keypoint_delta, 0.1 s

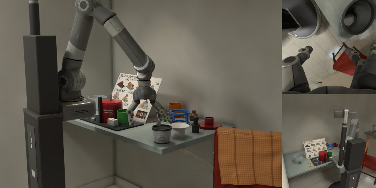R 17 447 1739, 1 100 -1, 100 -1 4, 107, tips 0 -66 176, 30 124 157, 0 64 178, -30 122 159. Base. Camera 1317, 0 17 98, 100 1 0

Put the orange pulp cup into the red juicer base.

R500500501496500500505500500t500500500i500499501m500500500r500503497 B503500497
